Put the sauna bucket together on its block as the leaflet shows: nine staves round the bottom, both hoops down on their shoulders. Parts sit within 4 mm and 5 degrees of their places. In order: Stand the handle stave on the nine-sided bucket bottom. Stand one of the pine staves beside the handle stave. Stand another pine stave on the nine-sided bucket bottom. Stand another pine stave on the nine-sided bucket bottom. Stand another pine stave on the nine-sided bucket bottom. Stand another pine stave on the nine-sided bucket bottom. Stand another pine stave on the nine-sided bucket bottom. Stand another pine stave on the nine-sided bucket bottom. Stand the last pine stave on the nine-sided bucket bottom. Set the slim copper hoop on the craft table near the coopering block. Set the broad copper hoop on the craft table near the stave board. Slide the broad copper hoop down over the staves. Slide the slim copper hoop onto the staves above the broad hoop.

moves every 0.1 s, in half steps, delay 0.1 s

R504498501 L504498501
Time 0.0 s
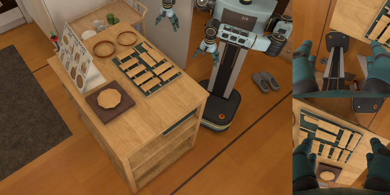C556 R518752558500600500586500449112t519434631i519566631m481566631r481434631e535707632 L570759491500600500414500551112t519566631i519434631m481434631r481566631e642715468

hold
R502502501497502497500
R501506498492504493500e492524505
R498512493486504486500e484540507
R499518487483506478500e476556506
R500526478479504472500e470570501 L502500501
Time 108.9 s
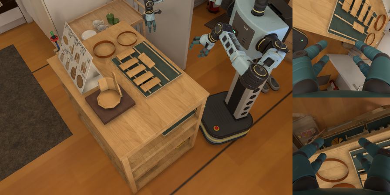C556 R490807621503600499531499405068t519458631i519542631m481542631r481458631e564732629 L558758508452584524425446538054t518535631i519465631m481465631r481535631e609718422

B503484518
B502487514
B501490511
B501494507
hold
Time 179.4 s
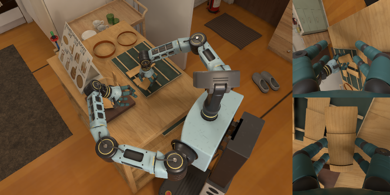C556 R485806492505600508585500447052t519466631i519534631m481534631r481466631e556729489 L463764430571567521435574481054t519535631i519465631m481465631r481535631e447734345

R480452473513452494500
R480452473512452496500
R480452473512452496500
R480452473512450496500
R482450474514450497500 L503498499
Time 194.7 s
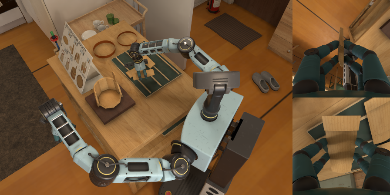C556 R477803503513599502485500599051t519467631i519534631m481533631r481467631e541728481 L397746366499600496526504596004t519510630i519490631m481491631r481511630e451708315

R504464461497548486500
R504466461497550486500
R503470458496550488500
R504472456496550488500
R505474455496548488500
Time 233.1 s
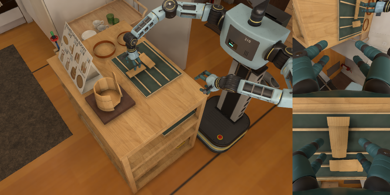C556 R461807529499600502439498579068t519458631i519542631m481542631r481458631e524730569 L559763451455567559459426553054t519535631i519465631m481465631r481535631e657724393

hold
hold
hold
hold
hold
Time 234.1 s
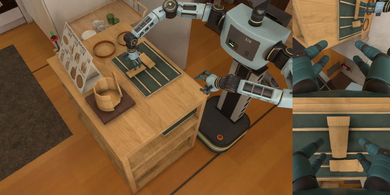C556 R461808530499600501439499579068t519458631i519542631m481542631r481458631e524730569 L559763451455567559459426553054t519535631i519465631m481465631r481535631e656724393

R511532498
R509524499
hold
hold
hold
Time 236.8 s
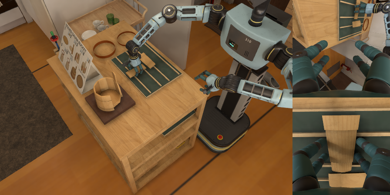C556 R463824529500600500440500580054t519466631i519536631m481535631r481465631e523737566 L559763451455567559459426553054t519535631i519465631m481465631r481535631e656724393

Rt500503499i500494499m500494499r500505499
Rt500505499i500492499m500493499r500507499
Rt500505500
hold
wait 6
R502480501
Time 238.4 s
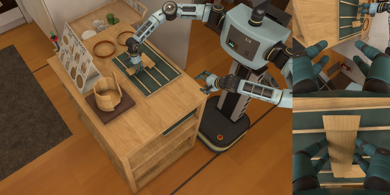C556 R465814527502600501444500583052t519466631i519535631m481534631r481466631e524734568 L559763451455567559459426553054t519535631i519465631m481465631r481535631e656724393

R567414449510544480500e499460485
R573420445509548478500e499462480
R578428442509548478500 L504500500
R584436438507548477500 L505500498
R587446435506548474500
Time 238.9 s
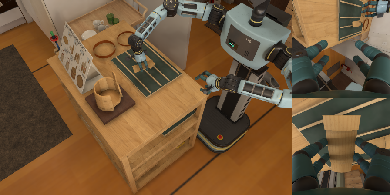C556 R479799517515599504471501596052t519466631i519535631m481534631r481466631e524726567 L559763451455567559459426553054t519535631i519465631m481465631r481535631e657724393

R592456433504548474500
R594464429503548475500
R596470428501548475500 L503500499
R598472429499548476500
R598474429497548475500e501490496 L505498498
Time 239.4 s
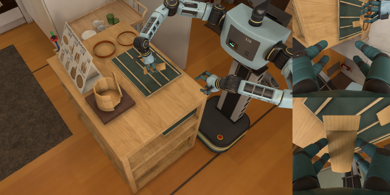C556 R497791504531595499503500600052t519466631i519535631m481534631r481466631e524723566 L560764451455567559459426553054t519535631i519465631m481465631r481535631e657724393

R598474429497548475500
R599474427494548476500
R601476428492550476500 L503500499
R600476429490550477500 L503500499
R600474429490550477500
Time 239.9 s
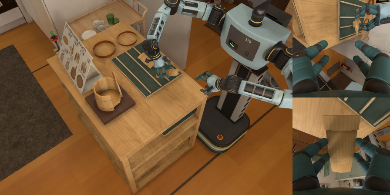C556 R516786489542589484535500594052t519466631i519535631m481534631r481467631e524721566 L560764450455567559459426553054t519535631i519465631m481465631r481535631e657725393

R600474429487548478500
R600474429487548478500e503496510
R600474429485548479500e503492508
R598474431484548481500 L503498499
R596476434483546483500
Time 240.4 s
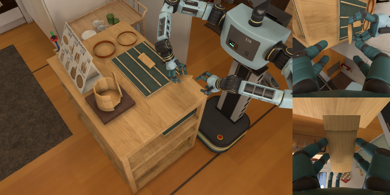C556 R535782475545581463563500578052t519466631i519535631m481534631r481467631e525721569 L560764450455567559459426553054t519535631i519465631m481465631r481535631e658725393

R581478446484538485500
R563484458487530489500
R540490475 L504500501
hold
L502500501
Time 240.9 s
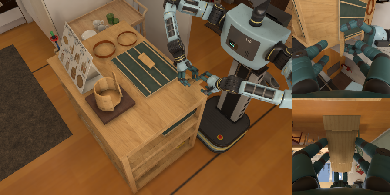C556 R548778466541574447579500562052t519466631i519535631m481534631r481467631e526719569 L560763450455567559459426553054t519535631i519465631m481465631r481535631e658725393

R504498500
hold
hold
L499508513498500499500t500495500i500505500m500505500r500495500
L493518523
L488526530t500495500i500505500m500505500r500495500
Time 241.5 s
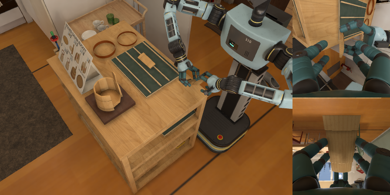C556 R549778465541574447579500561052t519466631i519535631m481534631r481467631e526719569 L560764450455567559459426553053t519534631i519466631m481465631r481534631e658725393

L486528531t500495500i500505500m500505500r500495500
L487524523t500495500i500505500m500505500r500495500
L492516516t500495500i500505500m500505500r500495500
L496508509t500495500i500505500m500505500r500495500
Lt500495500i500505500m500505500r500495500
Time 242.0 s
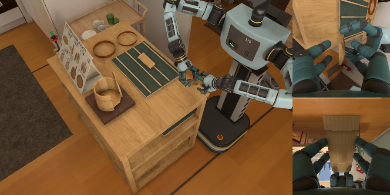C556 R549778465541574447579500561052t519466631i519535631m481534631r481467631e526719569 L557769455455568558458427553037t519526631i519473631m481473631r481527631e653725393

Lt500495500i500505500m500505500r500495500
Lt500495500i500505500m500505500r500495500
Lt500495500i500505500m500505500r500495500
Lt500495500i500505500m500505500r500495500
Lt500495500i500505500m500505500r500495500
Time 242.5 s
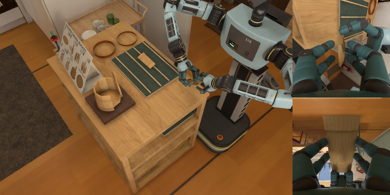C556 R549778465541574447579500561052t519466631i519535631m481534631r481467631e526719569 L557769455455568558458427553023t519519631i519480631m481480631r481520631e652725393

Lt500495500i500505500m500505500r500495500
Lt500495500i500505500m500505500r500495500
Lt500495500i500505500m500505500r500495500
Lt500495500i500505500m500505500r500495500
Lt499500500i500505500m500505500r500495500
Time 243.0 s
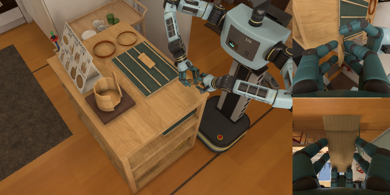C556 R549778465541574447579500561052t519466631i519535631m481534631r481467631e526719569 L557769455455568558458426553009t519511631i519487631m481487631r481513631e652725393

Lt500501500i500500499m500501500r500495500
Lt500495498i500507497m500506497r500494497
Lt500488495i500515493m500515493r500485493
Lt500483492i500523488m500523487r500478487
Rt500503500i500495500m500495500r500504500 Lt500484492i500524487m500524487r500477487
R502496501t500501500i500498500m500498500r500501500 L502496501
R502494501t500499500i500501500m500501500r500499500 L502494501r500478488
R502492501t500497500i500503500m500503500r500497500 L502490501
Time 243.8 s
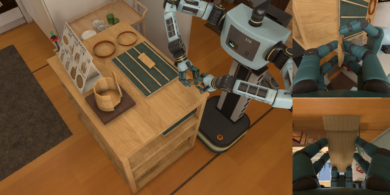C556 R549778465541574447579500561053t519466631i519535631m481534631r481466631e526719569 L557769455455568558458427553004t519509630i519489631m481489631r481509631e652725393

R500488504t500495500i500505500m500505500r500495500 L504488500500502500500
R494478510t500492500i500507500m500508500r500492500 L511484489498504499500
R487468523t500494500i500505500m500506500r500494500 L518482475496508499500
R473462541502500501500t500497500 L526488454491518495500
R461466558505500504500m500501500 L535496436487530490500
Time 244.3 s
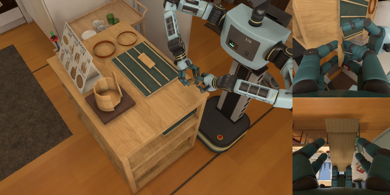C556 R548775466541574447579500561067t519458631i519541631m481541631r481459631e526718571 L558767454456568558459427555004t519509630i519489631m481489631r481509631e653725393

R446488578510500508500 L538504425481538488500
R434510592513500511500 L540508419478544489500e493496502
R427528605518500514500 L541510417478544489500
R423536610520500514500 L541510415478544491500
R423540612522500515500e527516553 L543510416475544492500
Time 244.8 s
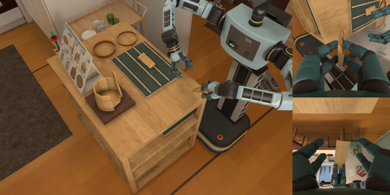C556 R537773481537578451579501561068t519458631i519542631m481542631r481458631e530721583 L565768440475577558470437571004t519509630i519489631m481489631r481509631e655725393

R423540610522500515500e524526548 L543510416474546494500
R425540610522500515500 L543510416474546494500
R423542612522500515500 L543510416474544494500
R422542613524500516500 L543512416474544496500
R422542613524500516500 L543512416475544499500
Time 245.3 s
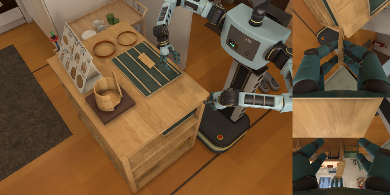C556 R521781502529587461579501561068t519458631i519542631m481542631r481458631e535727594 L574770423494587550491450586004t519509630i519489631m481489631r481509631e654724393

R423540612523500518500 L543512416474546501500
R424540612523500518500 L543512416473546503500
R424540612521500517500 L545512417473544503500
R424540612522500515500 L545510417474544505500e520492499
R423540612522502515500 L546510415476544508500
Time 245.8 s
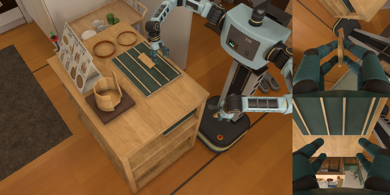C556 R505790524519595474579501561068t519458631i519542631m481542631r481458631e540731600 L583773406506594534519465592004t519509630i519489631m481489631r481509631e656724393

R423542612524502516500 L546510415476544508500
R423548610523500518500 L546512415475544510500
R427554605525500518500 L545510417477544510500
R440570588525500518500 L545510417478544513500
R454580568523500518500 L546508419478544513500
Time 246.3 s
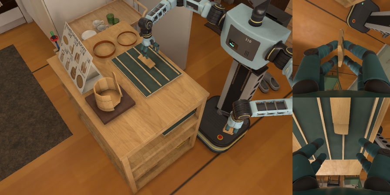C556 R489799546510599487580500560068t519458631i519542631m481542631r481458631e542733602 L591775389508598516547482586004t519509630i519489631m481489631r481509631e663724393

R473578543520500514500 L540508430482538512500
R487564523515500512500 L532506444486530509500
R496540511 L520504465
hold
L507498494
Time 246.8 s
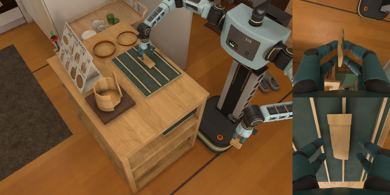C556 R482812555501600499580500560068t519458631i519542631m481542631r481458631e540734600 L598777376503600504567495574004t519509630i519489631m481489631r481509631e671726393

R502502501
hold
hold
R503512499503498497500 L502500501
R504526500505498493500
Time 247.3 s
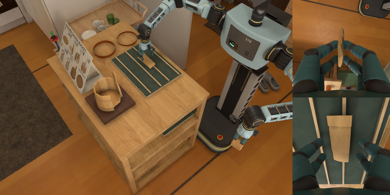C556 R482813555500600500580500560068t519458631i519542631m481542631r481458631e540734600 L599777375503600503568496573004t519509630i519489631m481489631r481509631e671726393

R504536500507498494500
R503538499504498495500
R503536499503498497500
R504534500
R506530502
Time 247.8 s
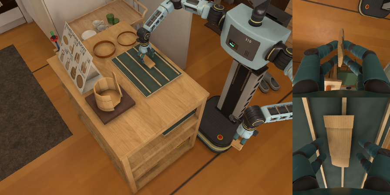C556 R483820554504600503579495561068t519458631i519542631m481542631r481458631e536734596 L599777375503600503568496573004t519509630i519489631m481489631r481509631e671726393

R507526505
R510516506
R513508510
R513502510
R512500507
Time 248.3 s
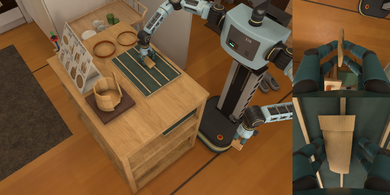C556 R484825555504600503579495561068t519458631i519542631m481542631r481458631e536735595 L599777375503600503568496573004t519509630i519489631m481489631r481509631e671726393

hold
hold
R502496501
R498494499
R499492497496502505500
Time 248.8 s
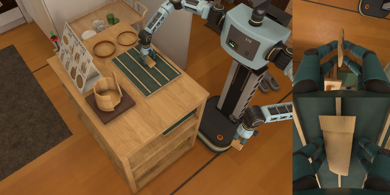C556 R485825556504600503579495561068t519458631i519542631m481542631r481458631e537735597 L599777375503600503568496573004t519509630i519489631m481489631r481509631e671726393

R499494497495502509500
R501496498495502509500
hold
hold
hold
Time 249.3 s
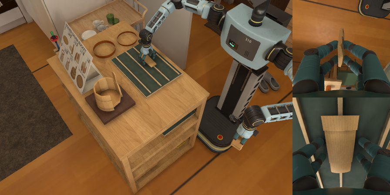C556 R484824556500600500579499561068t519458631i519542631m481542631r481458631e538735598 L599777375503600503568496573004t519509630i519489631m481489631r481509631e671726393

hold
R502498501
Rt500506500i500494500m500494500r500506500
Rt500512500i500488500m500488500r500512500
R501498498i500488500r500512500
